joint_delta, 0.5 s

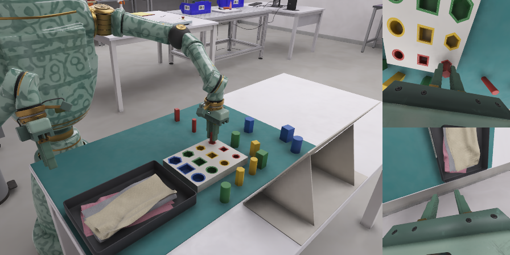R joints 41 17 -31 116 136 157 62, 496 -158 906, 34 0 -94, 94 0 34, 39. L joints 87 47 -100 65 114 -82 -47, 569 385 809, 0 0 -100, -100 1 0, 17. Torso joints 296. Base. Camera 1206 -291 1367, -65 58 -49, 66 75 1

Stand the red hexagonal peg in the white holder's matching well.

R500499500499500499500500 L494494501489499503494513
